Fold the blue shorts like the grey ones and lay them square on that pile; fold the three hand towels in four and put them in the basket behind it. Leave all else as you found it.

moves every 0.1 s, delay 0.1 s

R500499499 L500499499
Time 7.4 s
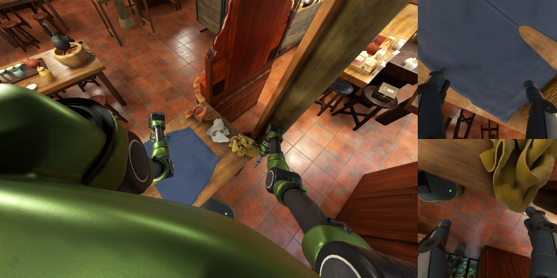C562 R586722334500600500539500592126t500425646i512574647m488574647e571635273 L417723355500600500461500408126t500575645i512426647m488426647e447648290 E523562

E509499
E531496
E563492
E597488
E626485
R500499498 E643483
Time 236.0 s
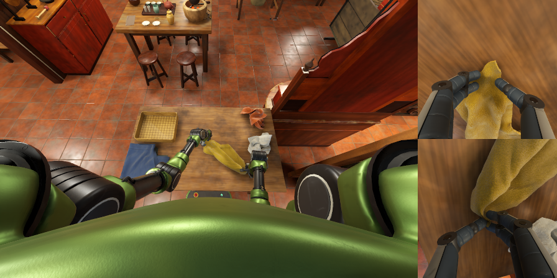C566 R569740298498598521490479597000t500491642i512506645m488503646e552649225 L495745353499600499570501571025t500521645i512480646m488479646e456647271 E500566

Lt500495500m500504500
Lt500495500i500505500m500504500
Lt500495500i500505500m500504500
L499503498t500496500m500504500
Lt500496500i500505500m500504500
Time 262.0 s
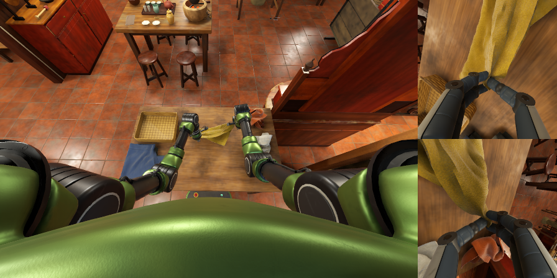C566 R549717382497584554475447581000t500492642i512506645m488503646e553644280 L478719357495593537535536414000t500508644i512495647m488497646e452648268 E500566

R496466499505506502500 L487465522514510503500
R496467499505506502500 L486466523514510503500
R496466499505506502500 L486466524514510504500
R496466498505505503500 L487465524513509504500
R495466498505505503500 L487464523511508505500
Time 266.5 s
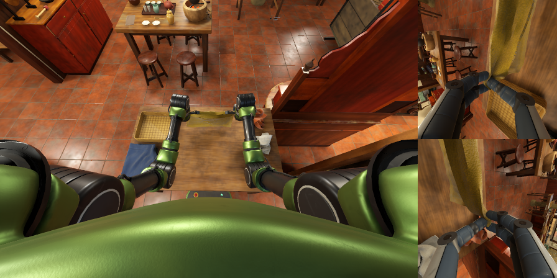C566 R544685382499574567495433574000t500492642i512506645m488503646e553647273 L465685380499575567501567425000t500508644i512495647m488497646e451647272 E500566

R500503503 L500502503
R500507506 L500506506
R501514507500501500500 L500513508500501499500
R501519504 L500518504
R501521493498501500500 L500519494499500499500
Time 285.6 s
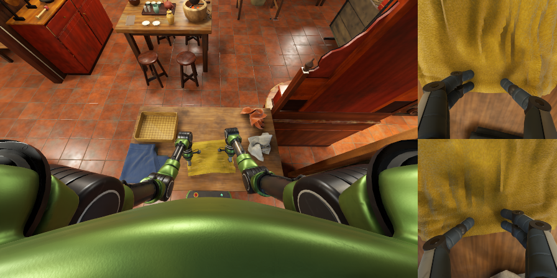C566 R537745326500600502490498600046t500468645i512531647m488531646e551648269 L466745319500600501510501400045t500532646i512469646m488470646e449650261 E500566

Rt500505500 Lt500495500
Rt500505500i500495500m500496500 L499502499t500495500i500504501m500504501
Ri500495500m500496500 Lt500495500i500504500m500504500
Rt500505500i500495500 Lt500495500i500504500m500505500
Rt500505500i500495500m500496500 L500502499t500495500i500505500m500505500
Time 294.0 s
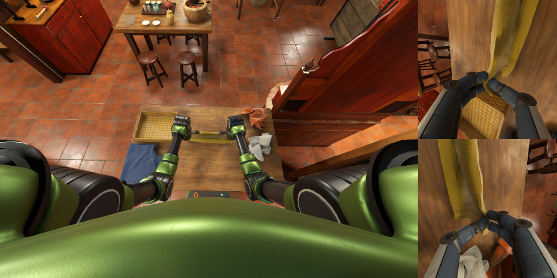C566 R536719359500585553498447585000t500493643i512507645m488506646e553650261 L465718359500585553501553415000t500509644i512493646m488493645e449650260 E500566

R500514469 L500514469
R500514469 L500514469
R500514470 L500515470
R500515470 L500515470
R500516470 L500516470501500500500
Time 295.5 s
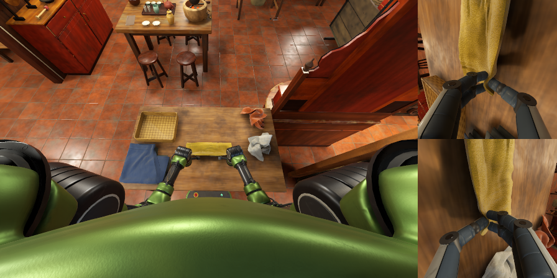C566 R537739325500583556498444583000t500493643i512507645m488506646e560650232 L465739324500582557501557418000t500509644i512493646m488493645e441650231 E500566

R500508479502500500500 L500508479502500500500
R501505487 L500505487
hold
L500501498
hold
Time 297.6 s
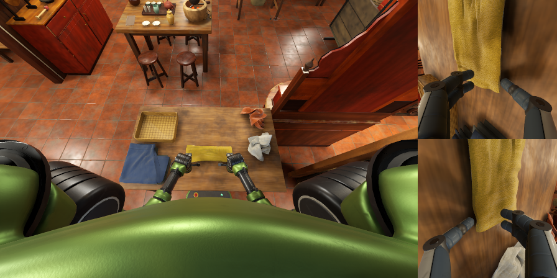C566 R537741316500583556499444583046t500468645i512531646m488531647e563649226 L466741315500583556501556417046t500532645i512469647m488469647e439649225 E500566

R501489479487501501500 L500494484491500500500
R503483475484503501500 L500491480488499500500
R509475478484505502500 L501486480487498499500
R515470484486507503500 L503481482488496498500
R519472492491511504500 L505480488489493497500
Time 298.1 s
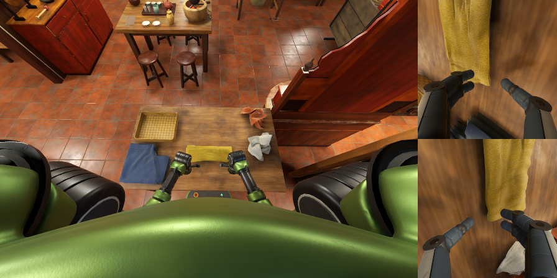C566 R538735308500592540503460592046t500468645i512531646m488531647e563649224 L466738309500590544502544410046t500532645i512469647m488469647e438649224 E500566

R520477498495515504500 L508480493491491497500
R521483501498519504500 L511483500492489497500
R522485504500521504500 L513487503493487496500
R524485504501521505500 L514490506494485496500
R525484506501521505500 L513493507495483495500
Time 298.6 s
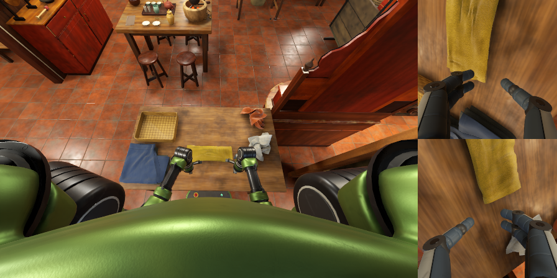C566 R547726307502594534527467590046t500468645i512531646m488531647e559648221 L470731307499594533517533407046t500532645i512469647m488469647e439649226 E500566

R526484505501521504500 L514494508496482495500
R527483506501522504500 L514495509496481495500
R528483505501522504500 L515495510496481495500
R529483506501522504500 L516494511496481495500
R529484506501522504500 L516495511496481495500
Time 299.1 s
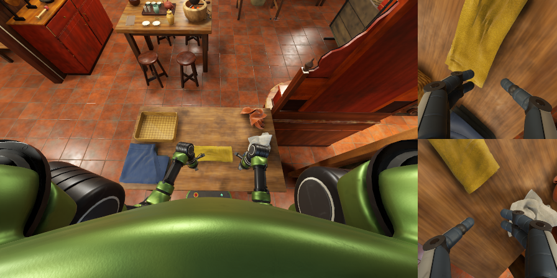C566 R559719310507594534558469575046t500468645i512531646m488531647e552648221 L476728311497597526545524414046t500532645i512469647m488469647e441650233 E500566

R529484506501522504500 L517495511496481495500
R528485505501522504500 L517495511496481495500
R528485505501521504500 L516495511496482495500
R527486504500521505500 L516496511496482495500
R527487503500521505500 L515497510495482495500
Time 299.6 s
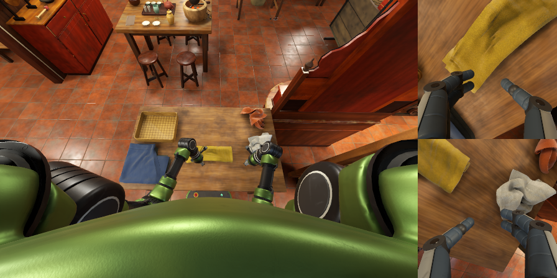C566 R571713313511594532580473554046t500468645i512531646m488531647e548648224 L483726316498598519568516428046t500532645i512469647m488469647e443651238 E500566

R526487503499522505500 L515498510496481495500
R526488503499522504500 L515498510496481496500
R526488503499522504500 L515500510496481496500
R525489502500521505500 L515500512496481497500
R525489502500521505500 L514502511496481497500
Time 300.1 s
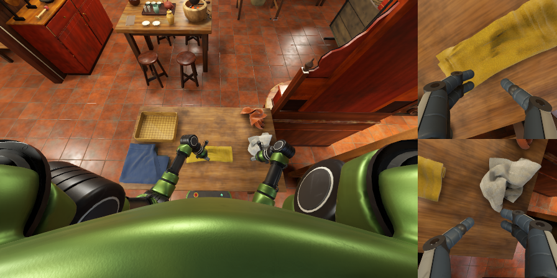C566 R582708314513595527594479527046t500468645i512531646m488531647e547649230 L489726320499599512586507449046t500532645i512469647m488469647e445651243 E500566

R526489502500521505500 L514503511496481498500
R526489501499522505500 L514504511496481498500
R526489501499522505500 L513505510496481499500
R526489501499522504500 L513505510496481499500
R525490502499521504500 L512506510496481499500
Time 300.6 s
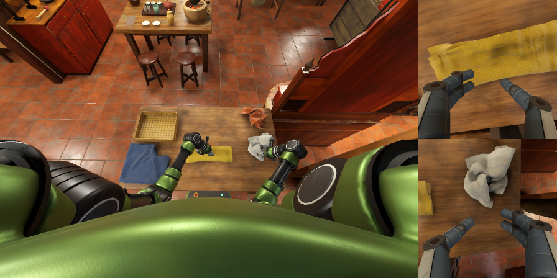C566 R591704315514597522599486500046t500468645i512531646m488531647e548650234 L494728325499600506596503471046t500532645i512469647m488469647e447651248 E500566

R525489502499521504500 L511506509496481498500
R524490502499521505500 L511506509497482498500
R521491501500518504500 L509505508497484498500
R517493500500514503500 L508504506498488499500
R510495499500509502500 L505501504499492499500
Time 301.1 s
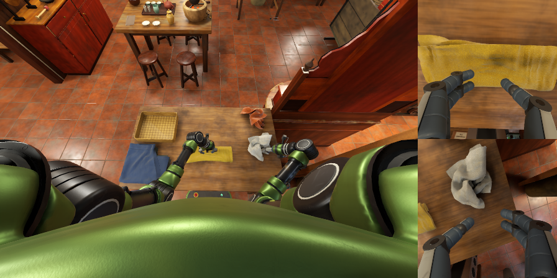C566 R602700316513598517595492470046t500468645i512531646m488531647e551651240 L499731329500600500600500498046t500532645i512469647m488469647e449651253 E500566

L502500501
hold
hold
hold
L499503500t500504500i500496500m500496500
L499507500500500501500t500505500i500495500m500495500
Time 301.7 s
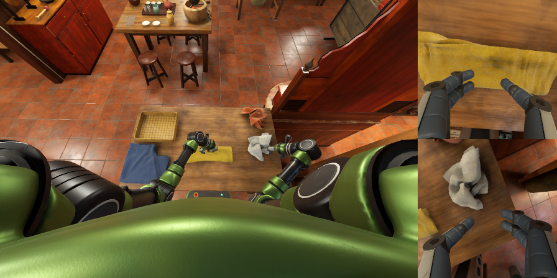C566 R603700316513598516594493466046t500468645i512531646m488531647e551651241 L500731329500600500600500501046t500532645i512469647m488469647e449651253 E500566

L500512500
L500515500
L500518500500500501500
L500518500
L500516500
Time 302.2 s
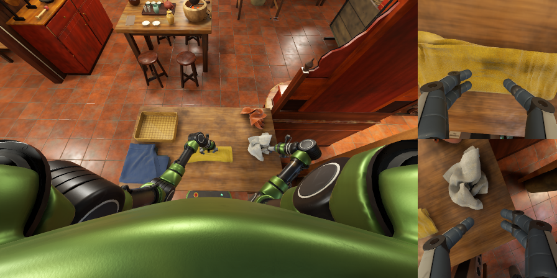C566 R603700316513598516594493466046t500468645i512531646m488531647e551651241 L500736330499600500600501501055t500537645i512464647m488465647e450650256 E500566

L500512499
L499507499
L499503499
hold
hold
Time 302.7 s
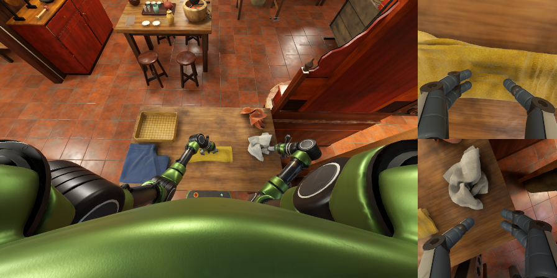C566 R603700316513598516594493466046t500468645i512531646m488531647e551651241 L500741330499600500600501501055t500537645i512464647m488465647e451650257 E500566

L500503500501500501500
L500506500
hold
L500503499
hold
hold
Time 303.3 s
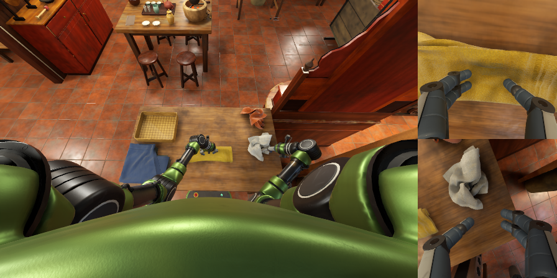C566 R603700316513598516594493466046t500468645i512531646m488531647e551651241 L500742330498600500600502501055t500537645i512464647m488465647e451650258 E500566

hold
L499500499
L499502499
L499504499
L500505499
L500505499
L500505499
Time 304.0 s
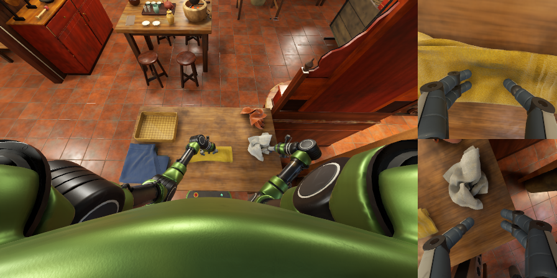C566 R603700316513598516594493466046t500468645i512531646m488531647e551651241 L500744330498600500600502501055t500537645i512464647m488465647e452650258 E500566

L499505499
L499506498499501499500
L499499499500500500500
L499498499500500500500
hold
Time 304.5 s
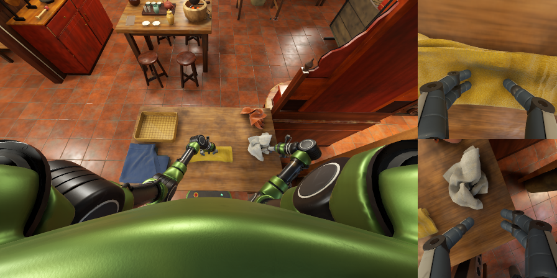C566 R603700316513598516594493466046t500468645i512531646m488531647e551651241 L500745330498600500600502501055t500537645i512464647m488464647e452650260 E500566

Lm500499499
hold
hold
Lm500499500
L499501499
L499502499m500500501
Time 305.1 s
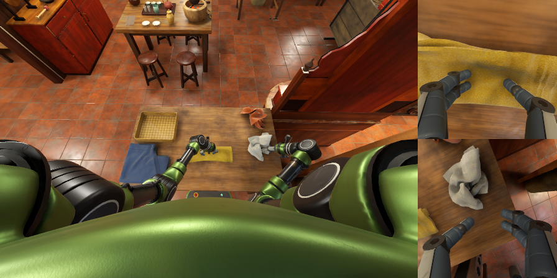C566 R603700316513598516594493466046t500468645i512531646m488531647e551651241 L500744330498600500600502501056t500537645i512464647m488464646e452650259 E500566

hold
Lt500501501
L499502499
hold
L499502499499501500500
Lt500501500
hold
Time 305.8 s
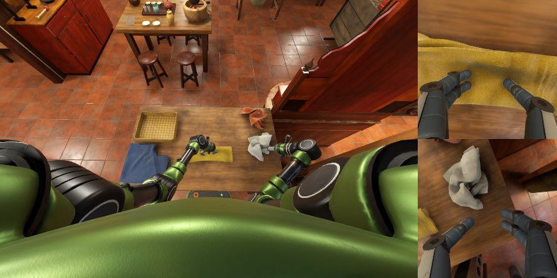C566 R603700316513598516594493466046t500468645i512531646m488531647e551651241 L500745330498600500600502500055t500537646i512464647m488464647e452650260 E500566

L500502498500500500500
Lm500499500
Lt500501500
Lt500499500i500502500m500501500
Lt500495500i500505500m500505500
hold
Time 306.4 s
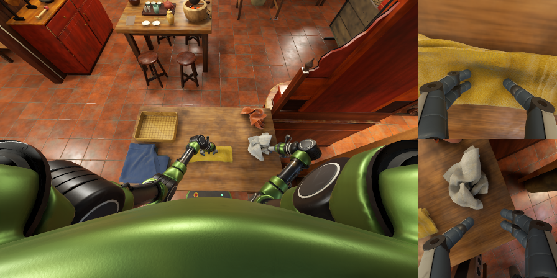C566 R603700316513598516594493466046t500468645i512531646m488531647e551651241 L500745330498600500600502501054t500536646i512464647m488464647e452650259 E500566

Lt500495500i500505500m500505500
Lt500495500i500505500m500505500
Lt500495500i500505500m500505500
Lt500495500i500505500m500505500
Lt500495500i500505500m500505500
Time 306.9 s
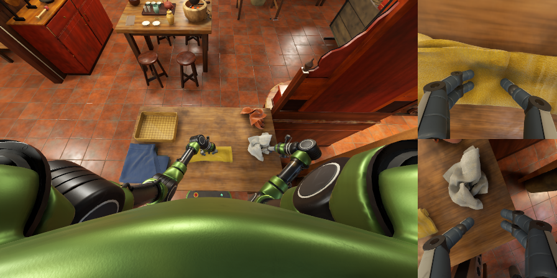C566 R603700316513598516594493466046t500468645i512531646m488531647e551651241 L500745330498600500600502500044t500531646i512470647m488470647e452650259 E500566

Lt500495500i500505500m500505500
Lt500495500i500505500m500505500
Lt500495500i500505500m500505500
Lt500495500i500505500m500505500
Lt500494500i500505500m500505500
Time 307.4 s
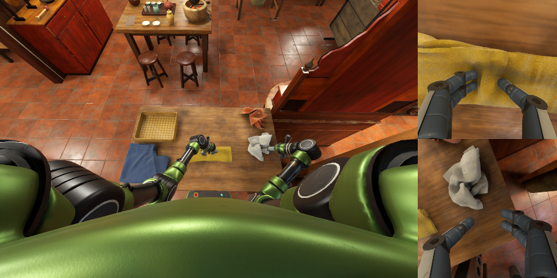C566 R603700316513598516594493466046t500468645i512531646m488531647e551651241 L500745330498600500600502500034t500526646i512475647m488475647e452650259 E500566

Lt500494500i500505500m500505500
Lt500494500i500505500m500505500
Lt500494500i500505500m500505500
L498501499t500494500i500505500m500506500
Lt500494500i500506500m500506500
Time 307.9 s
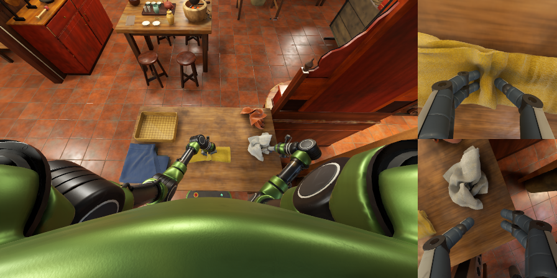C566 R603700316513598516594493466046t500468645i512531646m488531647e551651241 L500745330498600500600502500024t500520646i512479647m488480647e452650259 E500566

L498502499t500499500i500506500m500506500
Lt500500499i500506499m500507499
Li500507499m500507499
Li500507499m500507499
L500501498m500507499
Li500507499
L500502498t500499500m500507499
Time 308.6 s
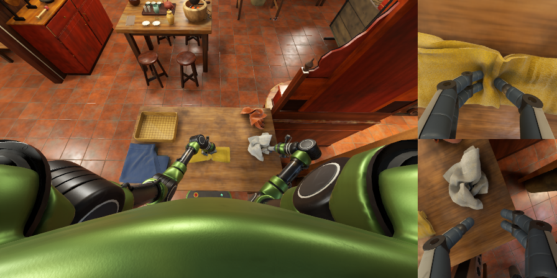C566 R603700316513598516594493466046t500468645i512531646m488531647e551651241 L500744330498600500600502500017t500520646i512485647m488487647e452650259 E500566

L500502499i500507499m500507499
Li500502499
Lt500497499i500504498m500504498
Lt500483494i500514494m500513494
Lt500472486i500523489m500522488
Lt500468481i500526486m500526485
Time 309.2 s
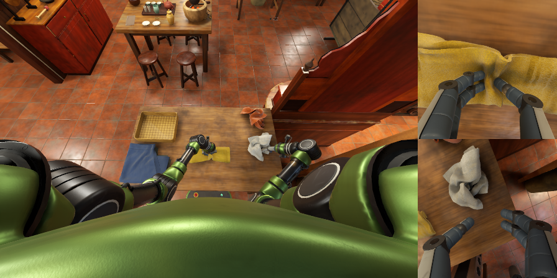C566 R603700316513598516594493466046t500468645i512531646m488531647e551651241 L500744330498600500600502500011t500518645i512489646m488491647e452650259 E500566

Lt500470482m500525486
Lt500472484i500523488
hold
L499502499
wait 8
L500502499
hold
hold
hold
hold
hold
hold
L499493499
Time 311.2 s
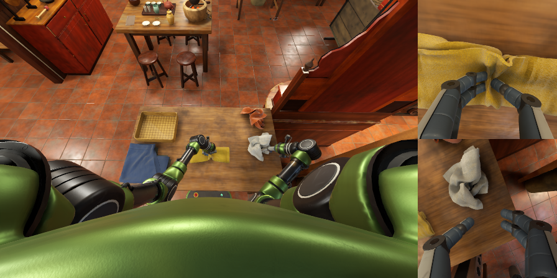C566 R603700316513598516594493466046t500468645i512531646m488531647e551651241 L500745330498600500600502500004t500514643i512493645m488493645e452650260 E500566

L499484499
L499470500
L498459501500499499500
L497452502
L496450502500499499500
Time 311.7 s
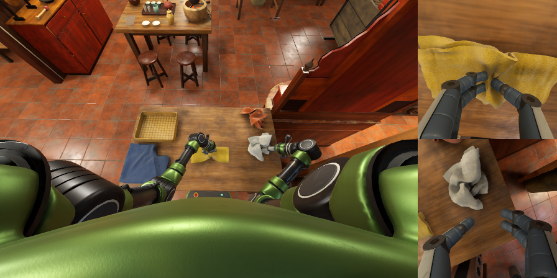C566 R603700316513598516594493466046t500468645i512531646m488531647e551651240 L500735330499600500600501501004t500514643i512493645m488493645e450650256 E500566

L494449504500499499500
L491450507501499499500
L488452510501496499500
L484454512502494499500
L480456514503492500500
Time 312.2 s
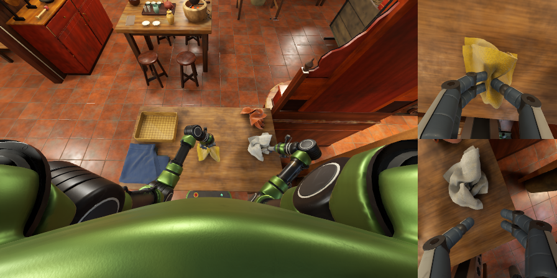C566 R603700316513598516594493466046t500468645i512531646m488531647e551651241 L497715333500600501600500503004t500514643i512493645m488493645e448651252 E500566

L477458516503492500500
L473462518503492500500
L469466520503492500500
L465472521503492500500
L463477521503491500500
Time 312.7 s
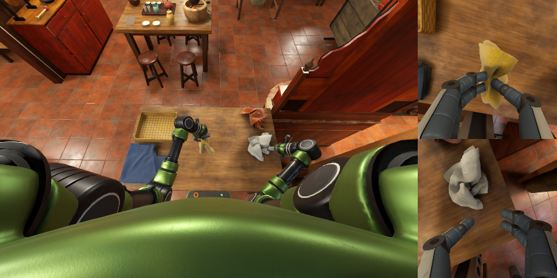C566 R603700316513598516594493466046t500468645i512531646m488531647e551651241 L486699341500600505599499514004t500514643i512493645m488493645e447651251 E500566

L462482521504488499500
L461486521505485498500
L459489521506483497500
L457491521506482497500
L456493521506482497500
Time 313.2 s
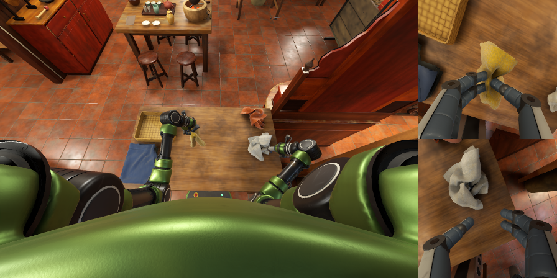C566 R603700316513598516594493466046t500468645i512531646m488531647e551651241 L471693350502599511594495532003t500514643i512493645m488494645e446651252 E500566

L455493522505482497500m500523487
L455494522505483497500
L455495523505483497500
L456496522505484497500
L456496522505484497500
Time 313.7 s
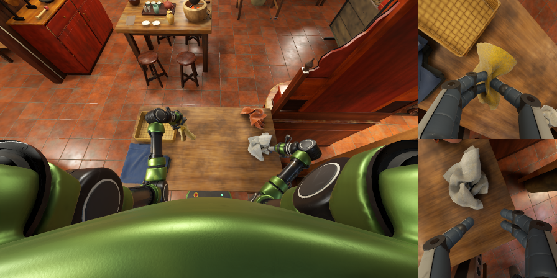C566 R603700316513598516594493466046t500468645i512531646m488531647e551651241 L452690359503598519583487554003t500513643i512493645m488494645e445651254 E500566

L455496521505483498500
L455496522505483498500
L455496522506483497500
L455497522506483497500
L455497521506483497500
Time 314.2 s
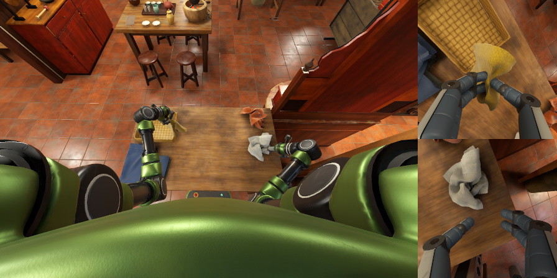C566 R603700316513598516594493466046t500468645i512531646m488531647e551651240 L432689370502596527566479572003t500513643i512493645m488494645e442650259 E500566

L455497521505483497500
L455497521504483496500t500474485
L455498522504484495500
L455499521504485495500
L455499521504485495500
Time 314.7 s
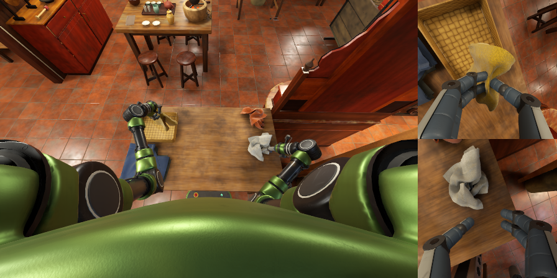C566 R603700316513598516594493466046t500468645i512531646m488531647e552651240 L414688379501594533547471583002t500513643i512493645m488494645e437648266 E500566

L455499520504484494500
L455500520504483494500
L455500520504483494500
L454500521504483494500
L455500520504483494500
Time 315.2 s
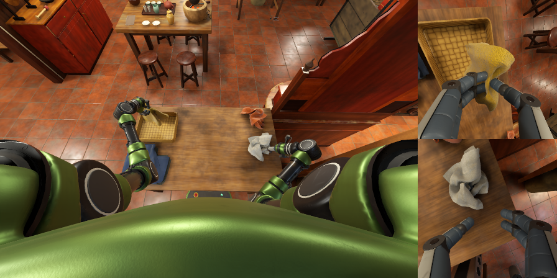C566 R603700316513598516594493466046t500468645i512531646m488531647e552651240 L397689387501593537527464589002t500513643i512493645m488494645e432646273 E500566

L456500520504483494500
L462500517504485495500
L470500513503488496500
L482499507502492497500
hold
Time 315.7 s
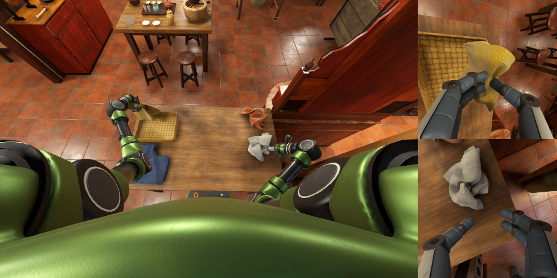C566 R604699316513598516594493466046t500468645i512531646m488531647e552651240 L380689395500591542504458591002t500513643i512494645m488494645e424641281 E500566

hold
hold
hold
hold
hold
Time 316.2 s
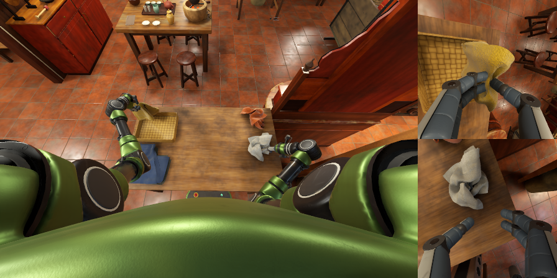C566 R603700316513598516594493466046t500468645i512531646m488531647e552651240 L379689395500591542502458591002t500513643i512494645m488494645e423641282 E500566

L501499499
hold
hold
hold
hold
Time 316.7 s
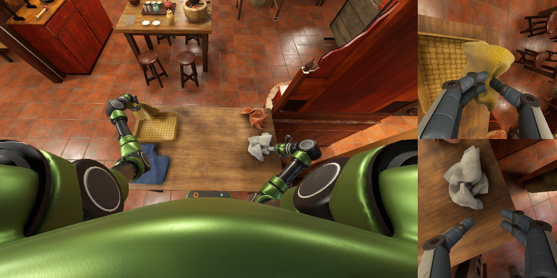C566 R604700316513598516594493466046t500468645i512531646m488531647e552651240 L380689395500591542502458591002t500513643i512494645m488494645e424641281 E500566

hold
hold
hold
hold
hold
